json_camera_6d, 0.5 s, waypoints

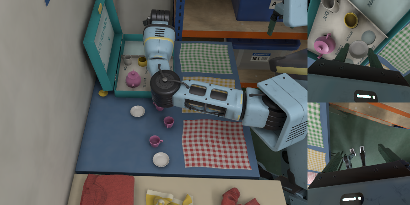R 547 -317 1327, 0 66 75, 90 -32 28, 110. L 13 -190 1318, -5 58 82, 93 -28 25, 56. Base. Camera 948, 0 -66 -75
{"right": {"position": [0.547, -0.317, 1.327], "rotation": [-0.428, -0.677, 0.599, 0.904, -0.321, 0.284], "gripper": 0.110}, "left": {"position": [0.013, -0.190, 1.318], "rotation": [-0.371, -0.770, 0.519, 0.927, -0.277, 0.252], "gripper": 0.056}, "base": [0.000, 0.000, 0.000]}

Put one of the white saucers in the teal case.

{"right": {"position": [0.547, -0.317, 1.326], "rotation": [-0.428, -0.677, 0.599, 0.904, -0.320, 0.284], "gripper": 0.110}, "left": {"position": [0.033, -0.191, 1.378], "rotation": [-0.331, -0.787, 0.520, 0.942, -0.245, 0.228], "gripper": 0.053}, "base": [0.000, 0.000, 0.000]}
